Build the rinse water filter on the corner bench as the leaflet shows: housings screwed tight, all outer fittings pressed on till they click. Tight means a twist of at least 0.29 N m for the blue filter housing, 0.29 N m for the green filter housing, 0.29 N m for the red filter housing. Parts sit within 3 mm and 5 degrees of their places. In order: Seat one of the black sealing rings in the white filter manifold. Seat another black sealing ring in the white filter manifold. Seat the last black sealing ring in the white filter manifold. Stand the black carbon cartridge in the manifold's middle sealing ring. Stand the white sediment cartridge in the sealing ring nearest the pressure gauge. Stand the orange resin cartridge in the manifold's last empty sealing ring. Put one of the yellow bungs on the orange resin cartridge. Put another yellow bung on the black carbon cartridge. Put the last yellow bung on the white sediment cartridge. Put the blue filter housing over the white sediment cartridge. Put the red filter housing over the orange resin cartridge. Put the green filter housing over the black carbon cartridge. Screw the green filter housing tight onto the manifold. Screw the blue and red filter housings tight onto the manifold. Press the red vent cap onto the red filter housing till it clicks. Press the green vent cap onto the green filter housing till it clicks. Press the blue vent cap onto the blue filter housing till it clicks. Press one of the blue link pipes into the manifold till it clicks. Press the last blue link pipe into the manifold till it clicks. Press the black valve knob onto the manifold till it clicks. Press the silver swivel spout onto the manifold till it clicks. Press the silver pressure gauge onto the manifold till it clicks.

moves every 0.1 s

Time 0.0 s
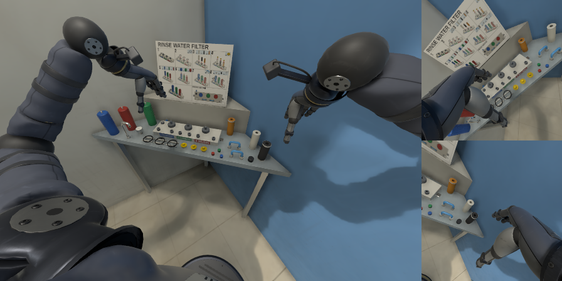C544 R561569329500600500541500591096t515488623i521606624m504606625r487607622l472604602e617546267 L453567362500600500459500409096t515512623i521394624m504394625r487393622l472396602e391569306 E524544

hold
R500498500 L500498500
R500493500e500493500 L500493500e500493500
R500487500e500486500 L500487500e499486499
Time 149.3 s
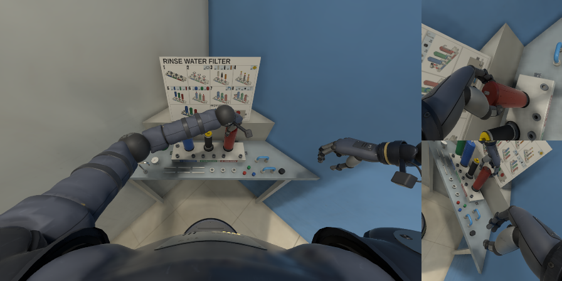C555 R609618303500600500439500579025t515527625i523566626m507567626r490541566l479539560e638528220 L531640359488599511436501423050t515487624i524421625m507422625r490458556l478458551e445597305 E500555

hold
hold
L500501500
L500504500
L500506499
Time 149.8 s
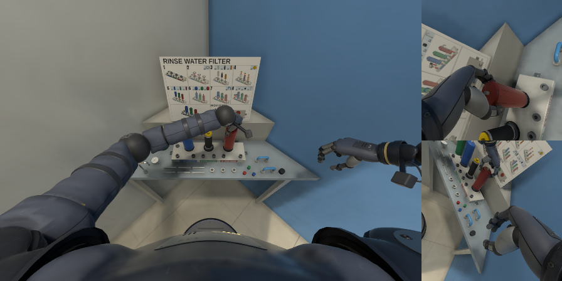C555 R609618303500600500439500579025t515527625i523566626m507567626r490541566l479539560e638528220 L531641359488599511436501423050t515487624i524421625m507422625r490458556l478458551e446597305 E500555

L500505499
L500503500
hold
hold
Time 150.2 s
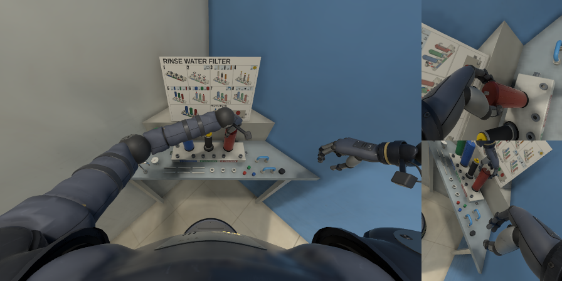C555 R609618303500600500439500579025t515527625i523566626m507567626r490541566l479539560e638528219 L531643359488599511436501423050t515487624i524421625m506422625r490458556l478458551e446598305 E500555

hold
hold
L500499499500517500500
L500499498500534501500
L499499498500540500500
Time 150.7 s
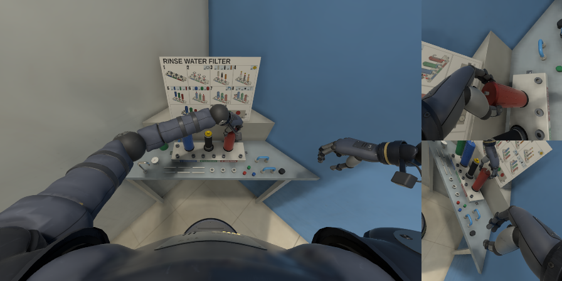C555 R609618303500600500439500579025t515527625i523566626m507567626r490541566l479539560e638528219 L531643359490599514419500442050t515487624i524421625m506422625r490458556l478458551e442595306 E500555

L499499499500540499500
L499500499500540500500
L499499499500540500500
L499499499499540500500
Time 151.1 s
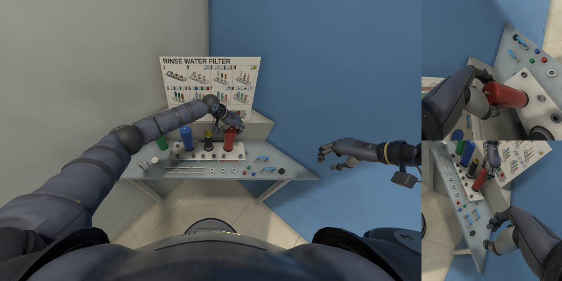C555 R609618303500600500439500579025t515527625i523566626m507567626r490541566l479539560e638528220 L531643359500599517400500498050t515487624i524421625m506422625r490458556l478458551e441591308 E500555

L498500499500538500500t501483498i499509499m499509498r500499500
L499499499500524499500t500494500i500503500m500503500
Lt500501500i500499500m500499500r500501500
Lt500502500i500498500m501498500r500501500
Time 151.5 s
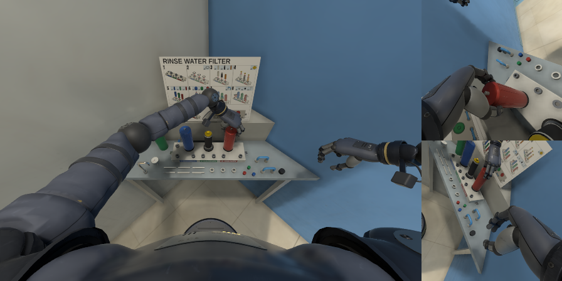C555 R609618303500600500439500579025t515527625i523566626m507567626r490541566l479539560e638528219 L530643358507599515406501534054t515489625i524420626m506421626r490458556l478458551e448589309 E500555

Lt500503500i500496500m500496500
Lt500503500i500496500m500496500
Lt500507500i500492500m500491500r500500503l500501503
Lt500505500r500501504
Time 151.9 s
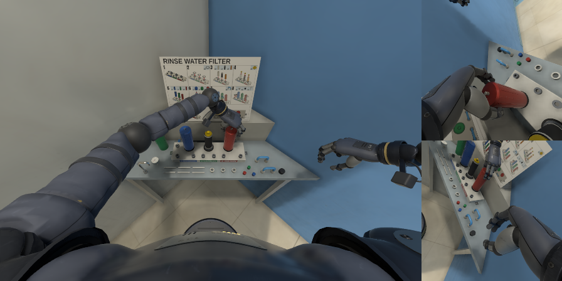C555 R609618303500600500439500579025t515527625i523566626m507567626r490541566l479539560e638528220 L531643358507599515406501534066t515494625i524413626m506413626r490458558l478459552e448589310 E500555

Lr500501507l501502506
Ll500501503
Lr500500504
Lr500500502l500500502
Lr500500502
hold
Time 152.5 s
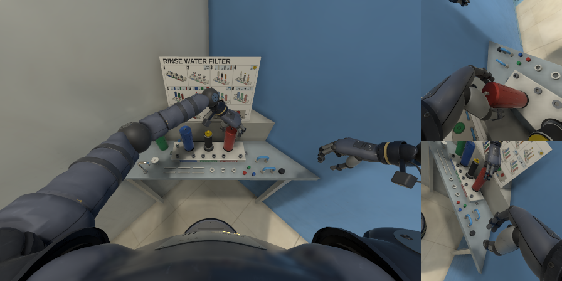C555 R609618303500600500439500579025t515527625i523566626m507567626r490541566l479539560e638528220 L531643358507599516406501534070t515496625i524411626m506411625r490459565l478461558e448589309 E500555

Ll500500502
L500499500t500501500i500498500m500499500
L500490500l501500501
L498480500t500501500m500499500
L490470501501499501500
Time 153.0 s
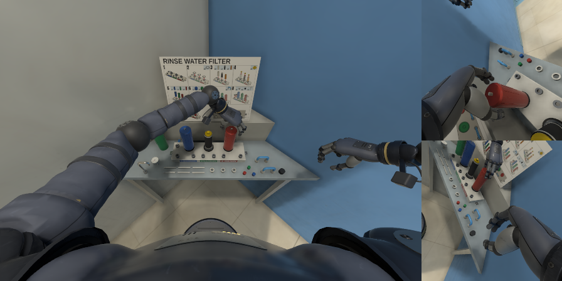C555 R609618303500600500439500579025t515527625i523566626m507567626r490541566l479539560e638528220 L530638358506599516406501534072t515497625i524409626m506410625r490459566l479461559e447588310 E500555

L481466501501497500500
L465475502501493500500e460491499
L452488503502490500500e450496493
L446495503503489500500e449499488
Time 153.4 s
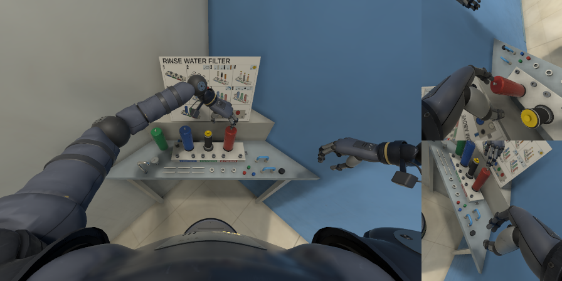C555 R609617303500600500439500579025t515527625i523566626m507567626r490541566l479539560e638528219 L516628360504598519403499524073t515497625i524409626m506410625r490459566l479461559e430584310 E500555

L446497503503489500500
L446499503502489500500
L447500503502489500500
L448501504503489500500
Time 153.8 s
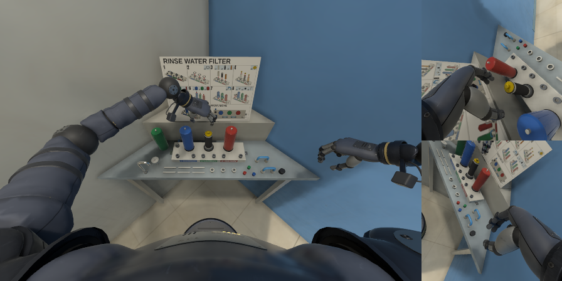C555 R609617303500600500439500579025t515527625i523566626m507567626r490541566l479539560e638528220 L492627361501597524400499507073t515497625i524409626m506410625r490459566l479461559e410584301 E500555

L448503504503490501500
L446504503502490501500e466495476
L446505503502489500500e467493475
L447507503503489500500
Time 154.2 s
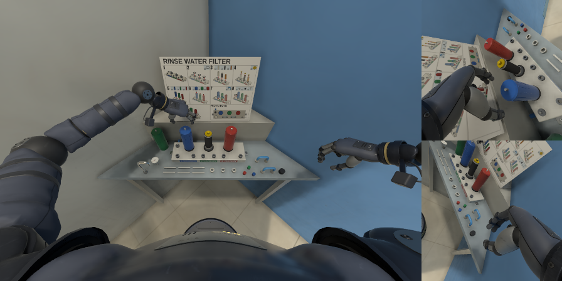C555 R609618303500600500439500579025t515527625i523566626m507567626r490541566l479539560e638528220 L468628363496596528400499491073t515497625i524409626m506410625r490459566l479461559e395582290 E500555

L448509503503489500500
L448509504503490500500
L449510504503490501500
L452512503503490501500
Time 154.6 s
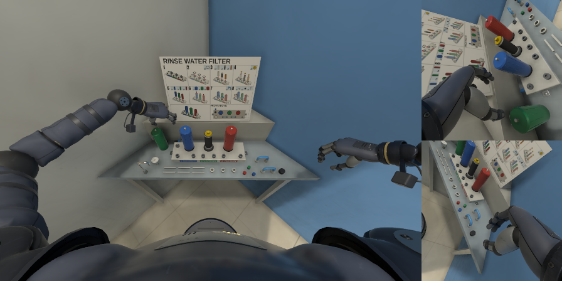C555 R609617303500600500439500579025t515527625i523566626m507567626r490541566l479539560e638528220 L448632364492595531403499477073t515497625i524409626m506410625r490459566l479461559e385581279 E500555

L457514503502490500500
L472517502501494500500
L489518501
L498512501
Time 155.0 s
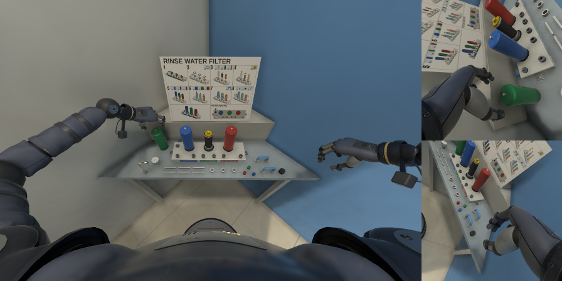C555 R609617303500600500439500579025t515527625i523566626m507567626r490541566l479539560e638528220 L433640365488594532406500466073t515497625i524409626m506410625r490459566l479461559e382582274 E500555

hold
hold
hold
L500509498
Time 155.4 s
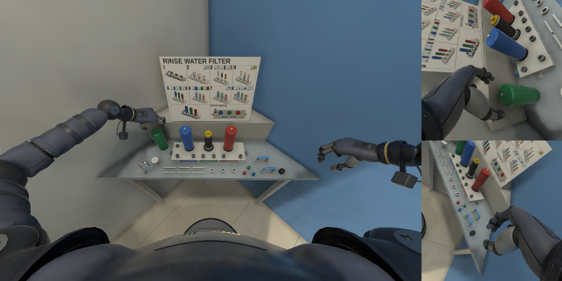C555 R609617303500600500439500579025t515527625i523566626m507567626r490541566l479539560e638528220 L432640365488594532406500466073t515497625i524409626m506410625r490459566l479461559e382583274 E500555

L501518498
L501523499501499500500e503506500
L500524500e503506501
L500521499500500500500
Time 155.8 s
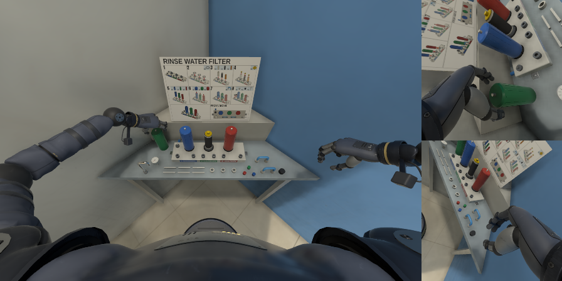C555 R609618303500600500439500579025t515527625i523566626m507567626r490541566l479539560e638528220 L433650365488594533406500466073t515497625i524409626m506410625r490459566l479461559e383586274 E500555

L500515499
L500507500
hold
hold
Lt500497500i500503500m500504500
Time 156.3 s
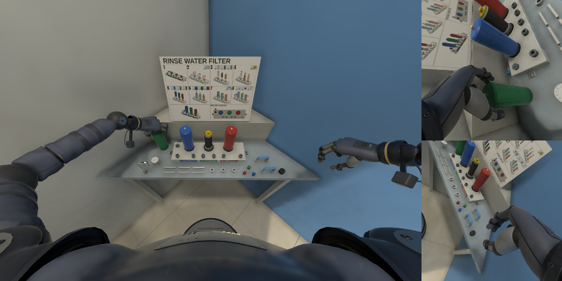C555 R609617303500600500439500579025t515527625i523566626m507567626r490541566l479539560e638528219 L433654365488594533406500466073t515497625i524409626m506410625r490459566l479461559e384587274 E500555

Lt500496500i500504500m500505500
Lt500496500i500504500m500505500
Lt500496500i500504500m500505500
Lt500496500i500504500m500505500
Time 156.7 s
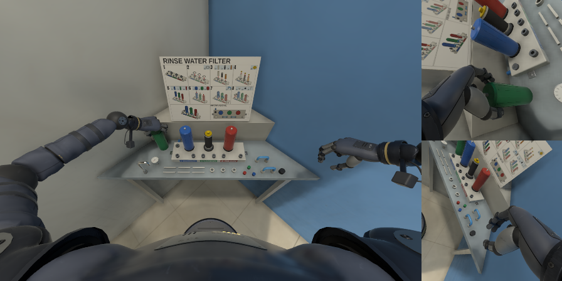C555 R609617303500600500439500579025t515527625i523566626m507567626r490541566l479539560e638528219 L433654365488594532406500466063t515493625i524414626m506415625r490459566l479461559e384587274 E500555

Lt500496500i500504500m500505500
Lt500496500i500504500m500505500
Lt500496500i500505500m500505500
Lt500501500i500505500m500505500
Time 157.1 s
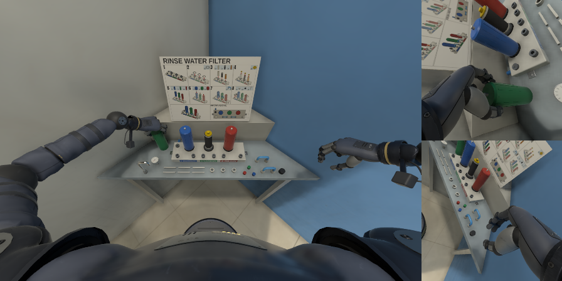C555 R609617303500600500439500579025t515527625i523566626m507567626r490541566l479539560e638528219 L433654365488594532406500466054t515489625i524420626m506421626r490459566l479461559e384587274 E500555

Li500505500m500500499
Lt500499500i500501500m500501500
Lt500489499i499503499m500504499r500500499l500500499
Lt501480498i499506499m500509498r500500497l500500497
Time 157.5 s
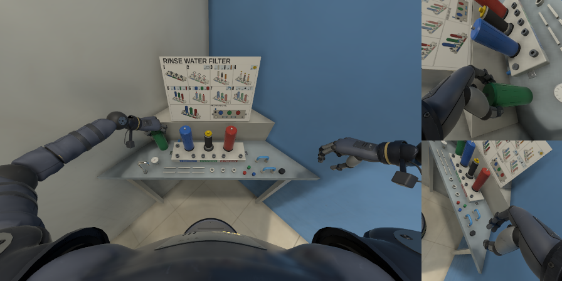C555 R609617303500600500439500579025t515527625i523566626m507567626r490541566l479539560e638528219 L433654365488594532406500466052t515489624i524421625m506422625r490459565l479461559e384587274 E500555

Lt501476496i499510498m500511497
Lt501478497r500500497l501500497
L501496500t501477496i499512498m500513497r500500497l501499498
L501492500l501499498
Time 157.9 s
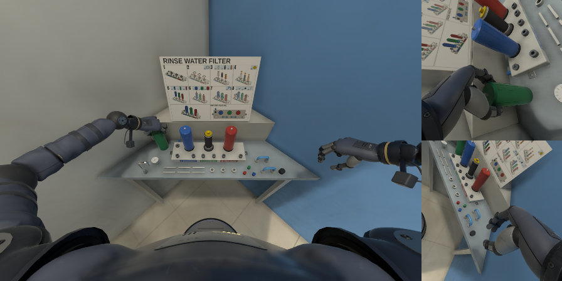C555 R609617303500600500439500579025t515527625i523566626m507567626r490541566l479539560e638528219 L433653365488594532406500466050t515488624i524422625m507423625r490460561l479460555e384587274 E500555

L500490500r500500497l500500498
L499492500
L499494500r500499497l500500498
hold
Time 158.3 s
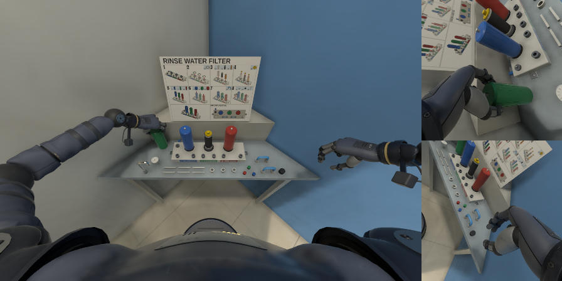C555 R609617303500600500439500579025t515527625i523566626m507567626r490541566l479539560e638528219 L433650365488594533406500466050t515488624i524422625m507423625r490459558l479460553e383586274 E500555

hold
Lr499499498l500499499
L501499500
L501490500
L500479500
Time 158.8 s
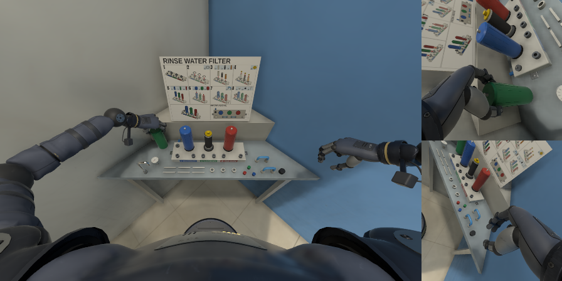C555 R609617303500600500439500579025t515527625i523566626m507567626r490541566l479539560e638528219 L433649365488594532406500466050t515488624i524422625m507423625r490458556l478459552e383585274 E500555

L499466500
L500455499
L500449499
L500446500
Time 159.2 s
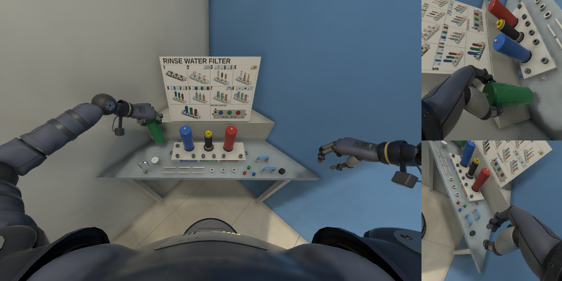C555 R609617303500600500439500579025t515527625i523566626m507567626r490541566l479539560e638528219 L433630365488594533406500466050t515488624i524422625m507423625r490458556l478459552e380579273 E500555

L500445500e495479503
L500445500
L501446500
L504448500
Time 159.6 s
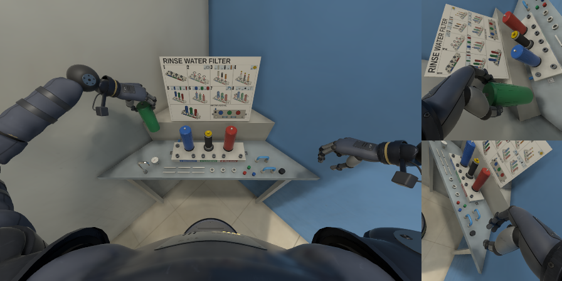C555 R609617303500600500439500579025t515527625i523566626m507567626r490541566l479539560e638528219 L433606365488594533406500466050t515488624i524422625m507423625r490458556l478459552e378570275 E500555

L519456498500499500500
L535467497500498500500
L547483496500497500500
L553495496500496500500e517500523
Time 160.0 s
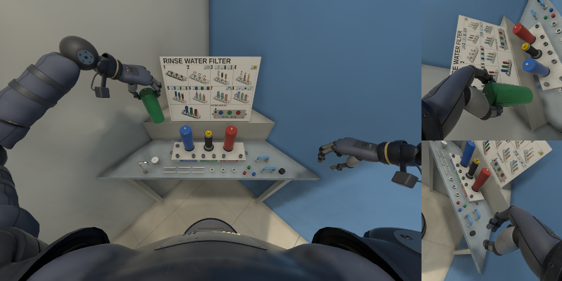C555 R609617303500600500439500579025t515527625i523566626m507567626r490541566l479539560e638528220 L443592364487594533407500464050t515488624i524422625m507423625r490458556l478459552e383567282 E500555

L555502495500496500500e520500525
L554504495500496500500
L554507494500496500500
L554508495500496499500t502477497i499511499m499513497r500499499l500499499
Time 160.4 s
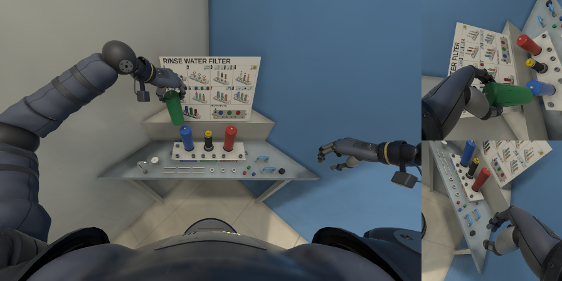C555 R609617303500600500439500579025t515527625i523566626m507567626r490541566l479539560e638528219 L470594362485594531410500457050t515488624i524422625m507423625r490458556l478459552e393569294 E500555

L553511495500496499500
L552513495501497500500
L550514494501497500500
L545514495500496500500
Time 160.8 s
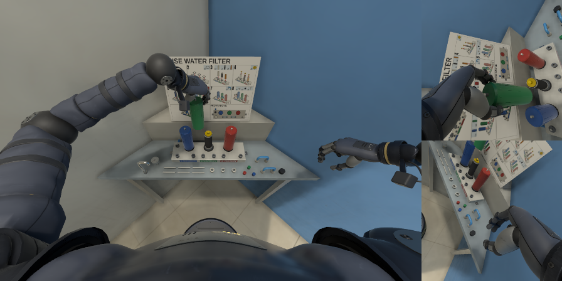C555 R609617303500600500439500579025t515527625i523566626m507567626r490541566l479539560e638528219 L493599359483594531412500452050t516488625i524422625m506423625r490457556l478458551e408573304 E500555

L531514497
L516514498
L506508499
hold
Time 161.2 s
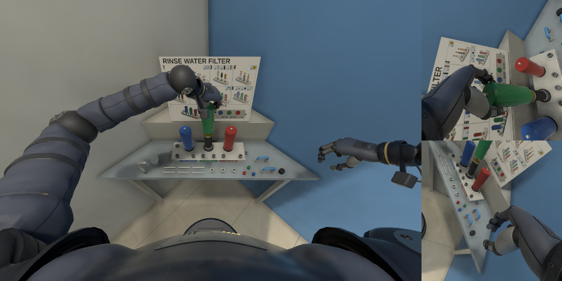C555 R609618303500600500439500579025t515527625i523566626m507567626r490541566l479539560e638528219 L502605359483594530413500450050t516488625i524422625m506423625r490457556l478458551e415576307 E500555

hold
hold
L500505500e498500499
L499512501e498503498
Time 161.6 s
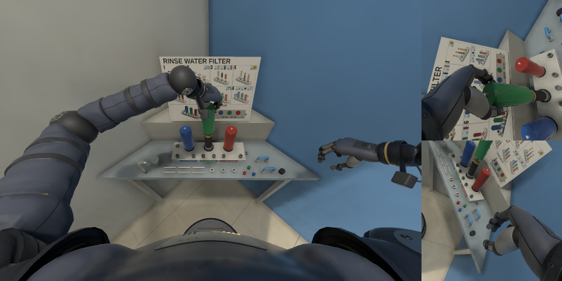C555 R609617303500600500439500579025t515527625i523566626m507567626r490541566l479539560e638528220 L502606359483594530413500450050t516488625i524422625m506423625r490457556l478458551e415576307 E500555

L500518501e500506498
L499522500499500500500e500510497
L499526499e499513495
L500529500
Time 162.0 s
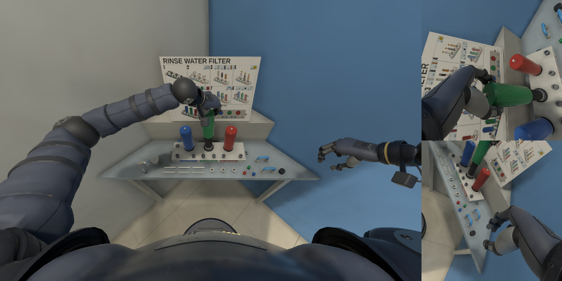C555 R609617303500600500439500579025t515527625i523566626m507567626r490541566l479539560e638528219 L502614359483594529413499450050t516488625i524422625m506423625r490457556l478458551e415580306 E500555

L501532500
L500535499
L500535499
L500534500t500476496
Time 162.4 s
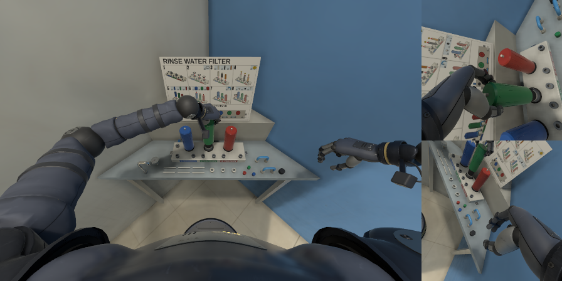C555 R609618303500600500439500579025t515527625i523566626m507567626r490541566l479539560e638528220 L502631359482594529413499450050t516488625i524422625m506423625r490457556l478458551e416588303 E500555

L500528500
L500521500
L500511499
hold
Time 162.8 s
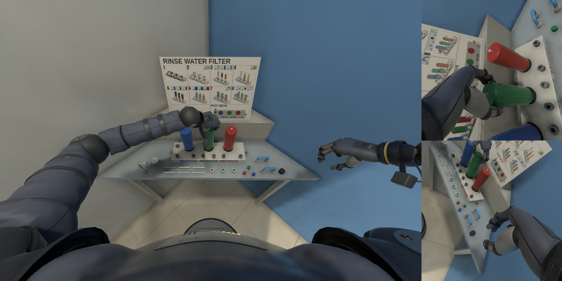C555 R609618303500600500439500579025t515527625i523566626m507567626r490541566l479539560e638528219 L502640359483594529413499450050t515488625i524422625m506423625r490457556l478458551e417592301 E500555

L499499500
hold
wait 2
L500502500501500500500
L500504499
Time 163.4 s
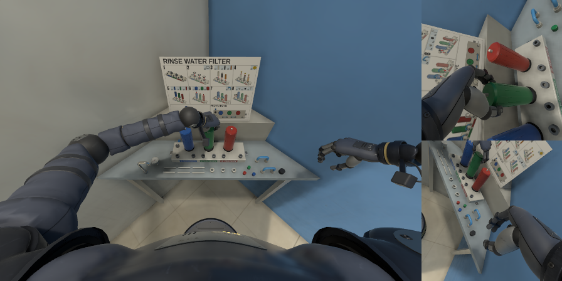C555 R609618303500600500439500579025t515527625i523566626m507567626r490541566l479539560e638528219 L502640359483594530413500450050t515488625i524422625m506423625r490457556l478458551e416592300 E500555

L500506499
L499505500
hold
hold
